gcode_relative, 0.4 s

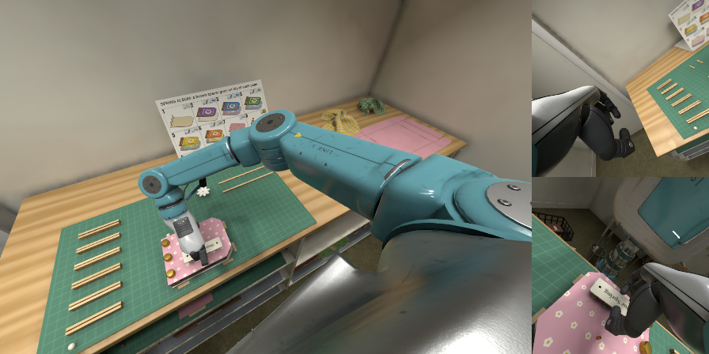R 390 -31 55, 0 -1 -100, -99 15 0, 15, tips 18 26 107, 18 67 108, 6 44 63. L 362 417 406, 0 0 -100, -100 0 0, 13, tips 17 -27 107, 17 -67 108, 6 -44 74. Base. Head -37 47. Camera 122 -48 571, 54 -41 -73, -60 -80 0

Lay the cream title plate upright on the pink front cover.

T1 G91 G1 X0.1 Y1.3 Z-3.4 A-3.7 B0.0 C-0.4 S0.0
